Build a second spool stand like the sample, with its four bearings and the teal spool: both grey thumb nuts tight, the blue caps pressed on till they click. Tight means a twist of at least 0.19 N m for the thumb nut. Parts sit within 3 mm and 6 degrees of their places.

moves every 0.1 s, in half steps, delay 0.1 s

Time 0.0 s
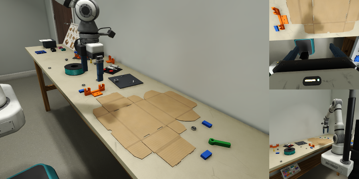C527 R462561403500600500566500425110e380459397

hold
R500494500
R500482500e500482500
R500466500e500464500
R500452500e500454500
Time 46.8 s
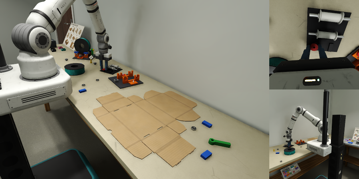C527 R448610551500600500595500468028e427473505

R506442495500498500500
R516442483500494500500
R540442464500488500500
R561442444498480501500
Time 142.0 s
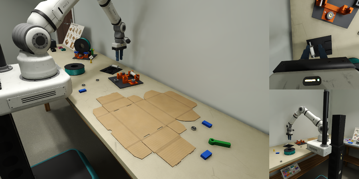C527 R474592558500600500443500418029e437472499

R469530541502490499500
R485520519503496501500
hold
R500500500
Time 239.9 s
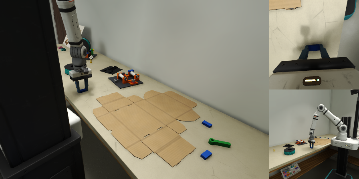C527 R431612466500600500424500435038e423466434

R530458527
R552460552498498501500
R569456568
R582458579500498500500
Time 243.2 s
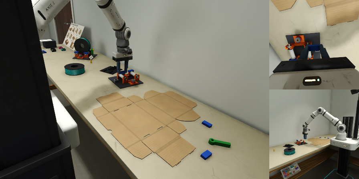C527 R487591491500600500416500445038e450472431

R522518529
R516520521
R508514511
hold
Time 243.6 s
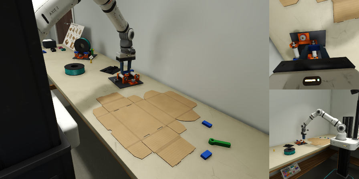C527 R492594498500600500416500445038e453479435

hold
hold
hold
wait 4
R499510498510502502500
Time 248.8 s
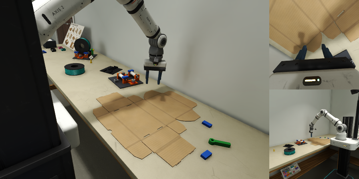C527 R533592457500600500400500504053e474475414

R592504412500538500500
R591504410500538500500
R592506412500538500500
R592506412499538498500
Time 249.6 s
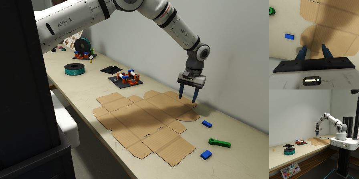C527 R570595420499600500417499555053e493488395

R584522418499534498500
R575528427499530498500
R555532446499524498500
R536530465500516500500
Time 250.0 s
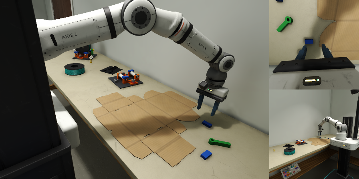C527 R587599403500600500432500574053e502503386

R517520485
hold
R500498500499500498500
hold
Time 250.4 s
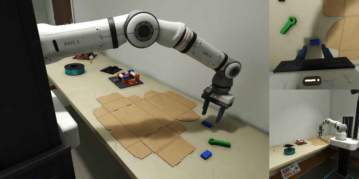C527 R590603400499600500436499577053e505511383

hold
hold
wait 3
R496522500
R491542500
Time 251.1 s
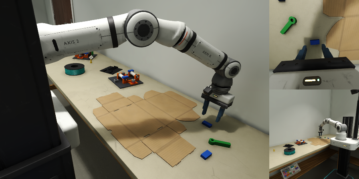C527 R590603400500600500436500577053e505510383

R491552500
R496544502
R498528501
hold
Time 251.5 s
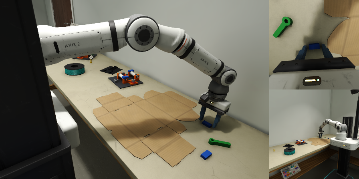C527 R589612400500600500436500577053e506515384

hold
R499500498500500500460
R500500500500500500460
R500500500500500500460
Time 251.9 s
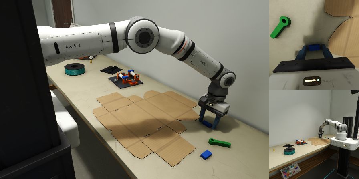C527 R589613400500600500436500577049e506515384

R500500500500500500460
R500500500500500500461
hold
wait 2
R500478500
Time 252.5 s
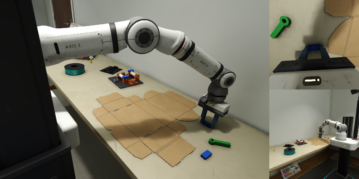C527 R589613400500600500436500577038e506515384

R497458504500498500500
R487454518500492500500
R470466538500486500500
R452476568500476500500
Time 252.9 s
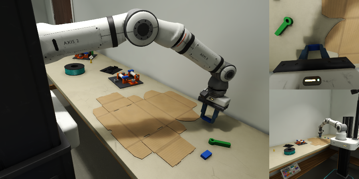C527 R587606403500600500433500574038e505510384

R436480590500466500500
R426484604500460500500
R421486609500460500500
R420488610501460502500
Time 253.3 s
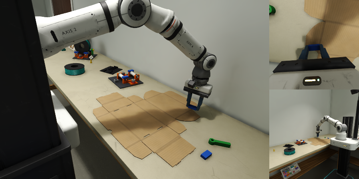C527 R574602421500600500417500556038e499499393

R420490610499458503500
R420490611500458500500
R420490611500458500500
R420488610501460502500
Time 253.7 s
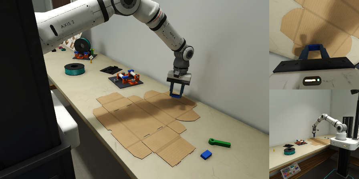C527 R558600444500600500404501529038e490491406

R421490609501460502500
R422488610500458500500
R420490610500458500500
R420490610501458502500
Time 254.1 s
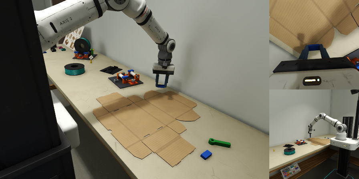C527 R542598467500600499400500500038e481489418

R421490609501458502500
R422490610503460501500
R420490611502460499500
R422494606500460500500
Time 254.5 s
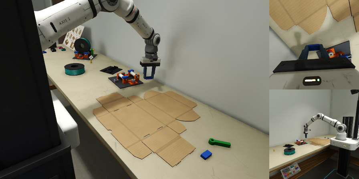C527 R523596492500600500405500468038e469492432

R427498599500462500500
R442504580501470502500
R460508557501478502500
R479506529
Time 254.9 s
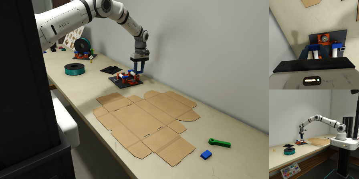C527 R512596508500600499414499449038e464497439

R494502510502496499500
R500498500
hold
hold
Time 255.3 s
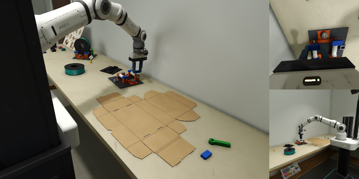C527 R510597511500600500416500446038e462499441

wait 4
R502506499504500507500
R504510498510500515500
R507512496512500519500
R505512497511500517500
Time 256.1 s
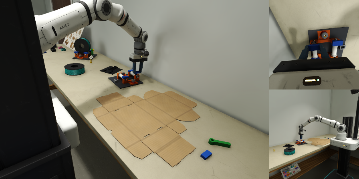C527 R511598510495600503416498446038e464500440

R504512498507500510500
R500510500
R500506500
R500504500
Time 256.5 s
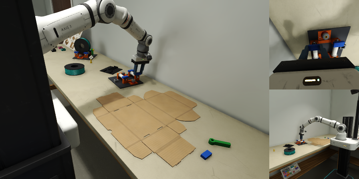C527 R511600510488599508416494446038e467502439

R497502499
R494502501
R492500502
R492500502
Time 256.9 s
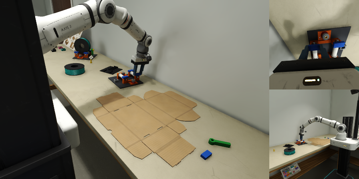C527 R511601510488599508416494446038e467502439

R494502501495500494500
R496502500491500487500
R496504500490500485500
R497504499491500487500
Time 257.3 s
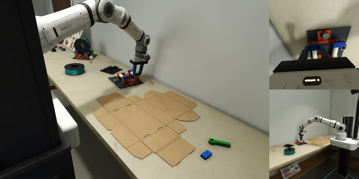C527 R510601510493600505416497446038e465501440

R500506500493500490500
R502506499
R502508499497500499500
R502510499
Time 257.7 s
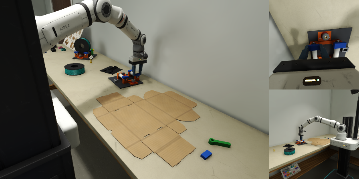C527 R510602510500600501416500446038e463501442

R502514499
R502518499
hold
hold
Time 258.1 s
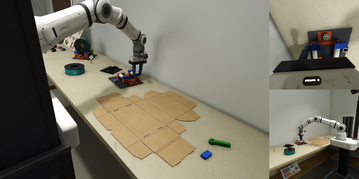C527 R510602510500600500416500446038e463503442

R500508500
R500502500500500500511
hold
R500500500
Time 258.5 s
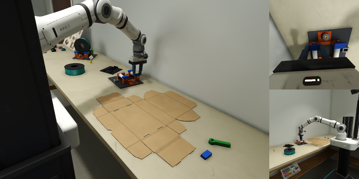C527 R510602510500600500416500446038e463502442

hold
hold
hold
R500480500500500500504
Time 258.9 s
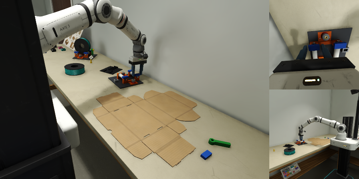C527 R510602510500600500416500446049e463502442

R502460495
R510454477
R520464451
R532472423
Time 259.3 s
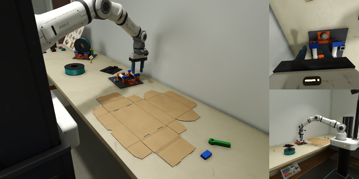C527 R511596508500600500416500446053e463497440

R540478400
R546486386
R549492382
R548498380498498501500
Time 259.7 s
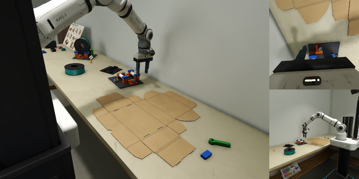C527 R520591486500600500416500446053e468482426

R548502380
R548504380
R549504382
R548504380499498498500
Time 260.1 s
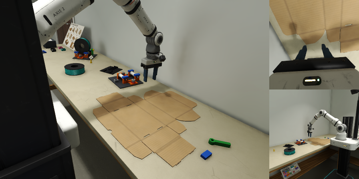C527 R529591465499600500416499445053e472477417

R548504380
R548504380
R549504382
R549504382
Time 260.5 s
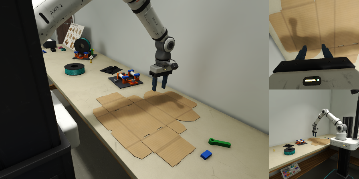C527 R540592437500600500417500444053e480472401

R549504382
R548504380500498500500
R546504381
R548504380
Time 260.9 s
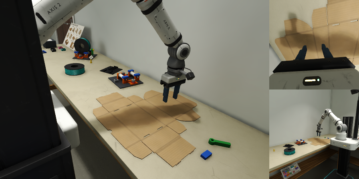C527 R548593416500600500417500444053e484472392

R549504382
R548506380
R546506381
R546510381499498498500
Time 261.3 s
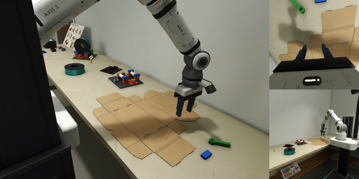C527 R558594391500600500417500444053e489474378

R548514385
R546522390
R540526400
R529530426
